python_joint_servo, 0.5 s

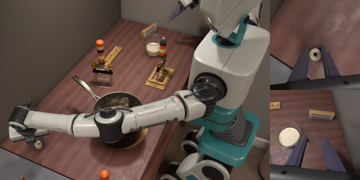R joints 137 83 -110 131 -97 88 57, 432 -362 212, 55 -10 -83, -18 -98 0, 40. L joints 93 56 -107 40 -61 72 -62, 581 538 18, 23 -20 -95, -67 -75 0, 29. Torso joints 326. Base. Camera -90 881 941, 38 -61 -69, -85 -53 0
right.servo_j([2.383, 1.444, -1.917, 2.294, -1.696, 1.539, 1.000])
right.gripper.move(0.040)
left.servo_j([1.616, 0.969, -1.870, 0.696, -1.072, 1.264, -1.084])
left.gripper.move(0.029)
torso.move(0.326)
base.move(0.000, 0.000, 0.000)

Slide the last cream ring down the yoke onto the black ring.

right.servo_j([2.383, 1.445, -1.917, 2.295, -1.696, 1.539, 1.000])
left.servo_j([1.663, 0.976, -1.869, 0.709, -1.093, 1.303, -1.065])
left.gripper.move(0.000)
